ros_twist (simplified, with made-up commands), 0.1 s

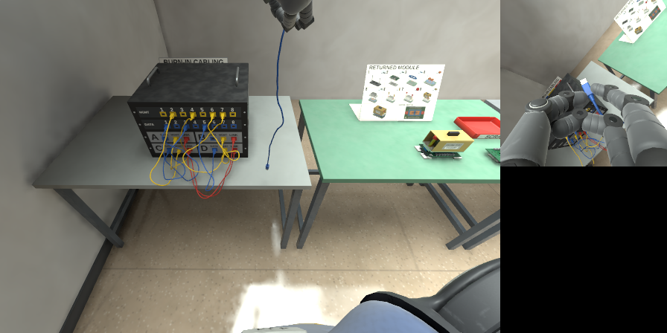R 680 -236 1461, 78 -30 -55, -63 -47 -62, 0, tips 0 -5 169, 15 21 178, -15 -25 119. Base. Head -14 46. Camera 128 -23 1571, 67 -16 -72, -24 -97 0

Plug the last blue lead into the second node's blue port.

twist: {linear: {x: -0.002, y: 0.005, z: 0.002}, angular: {x: 0.00, y: 0.00, z: 0.00}}
gripper: {position: 0.000}
thumb: {thumb_x: 0.000, thumb_y: 0.000, thumb_z: 0.000}
index: {index_x: 0.000, index_y: 0.000, index_z: 0.000}
middle: {middle_x: 0.000, middle_y: 0.000, middle_z: 0.000}
cmd_vel: {linear: {x: -0.114, y: 0.059}, angular: {z: -0.01}}
head: {pan: 0.00, tilt: 0.00}
